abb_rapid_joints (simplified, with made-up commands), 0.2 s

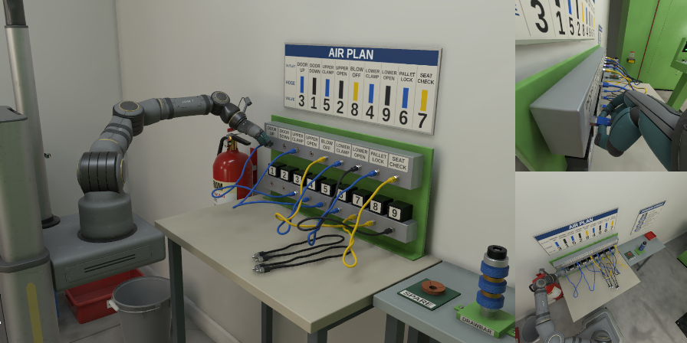R joints -58 68 -81 66 18 64 124, 631 48 1053, 65 -17 -74, -25 -97 0, 0, tips 8 32 89, 15 49 93, 5 39 52. Torso joints 553. Base. Camera -356 -1190 1426, 58 77 -28, 80 -60 0
MoveAbsJ [-58.1,68.3,-80.6,66.3,17.9,64.2,124.3], v10, fine, tool0;
g_MoveTo 0.0;
Set_thumb [7.9,31.9,89.3];
Set_index [15.0,49.3,93.0];
Set_middle [5.2,38.7,52.0];
Set_torso [553.3];
Set_base [0.0,0.0,0.0];

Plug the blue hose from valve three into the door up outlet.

MoveAbsJ [-56.6,69.1,-80.6,63.2,18.2,65.4,125.9], v80, fine, tool0;
Set_thumb [18.5,54.5,72.5];
Set_index [21.6,23.0,70.9];
Set_middle [5.2,38.3,52.1];
Set_base [0.0,0.1,0.0];
